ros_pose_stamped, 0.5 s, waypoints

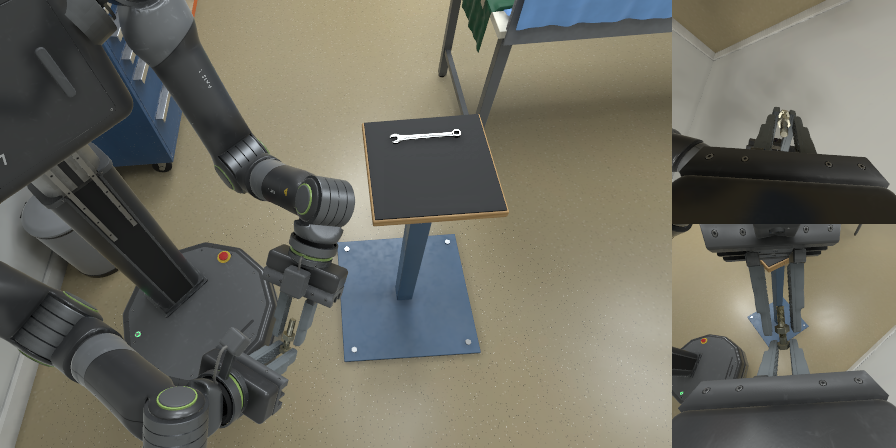R 548 31 157, -7 70 -71, 97 20 11, 16. L 539 59 179, 22 -69 -69, 96 29 1, 25. Camera 751 -19 824, -38 35 -86, 74 67 -5
right_pose: {position: {x: 0.5476, y: 0.0312, z: 0.1570}, orientation: {x: -0.567, y: -0.732, z: -0.276, w: 0.259}}
right_gripper: {position: 0.0157}
left_pose: {position: {x: 0.5393, y: 0.0595, z: 0.1786}, orientation: {x: 0.550, y: 0.737, z: -0.231, w: 0.319}}
left_gripper: {position: 0.0250}

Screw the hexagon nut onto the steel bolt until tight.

right_pose: {position: {x: 0.5477, y: 0.0316, z: 0.1574}, orientation: {x: -0.567, y: -0.732, z: -0.275, w: 0.259}}
right_gripper: {position: 0.0003}
left_pose: {position: {x: 0.5397, y: 0.0599, z: 0.1781}, orientation: {x: 0.437, y: 0.809, z: -0.274, w: 0.282}}
left_gripper: {position: 0.0000}
